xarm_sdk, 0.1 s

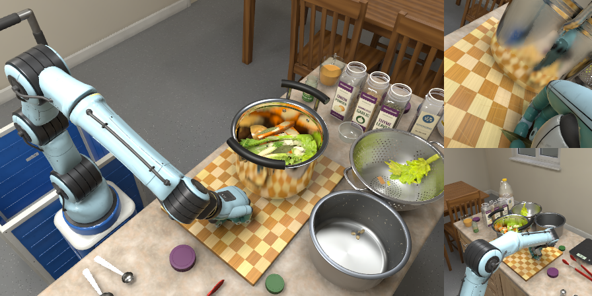R 749 183 14, 0 0 -100, 15 99 0, 0, tips 21 44 128, 23 64 129, 8 52 88, -12 48 78, -25 47 70. Camera 1096 -192 888, -46 47 -75, 73 68 -2
arm.set_servo_cartesian([749.2, 182.8, 13.9, -179.9, 0.1, 171.5])
arm.set_gripper_position(0)
arm.move_thumb(20.7, 44.2, 127.5)
arm.move_index(22.7, 63.6, 129.0)
arm.move_middle(7.6, 51.7, 87.9)
arm.move_ring(-11.7, 48.2, 77.8)
arm.move_little(-25.1, 46.5, 70.1)

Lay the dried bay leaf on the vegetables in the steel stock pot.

arm.set_servo_cartesian([749.3, 182.8, 13.6, -179.9, 0.0, 171.5])
arm.move_thumb(20.8, 46.7, 126.3)
arm.move_index(22.7, 61.0, 128.0)
arm.move_middle(7.6, 51.7, 84.4)
arm.move_ring(-11.6, 48.2, 73.9)
arm.move_little(-24.9, 46.5, 67.7)
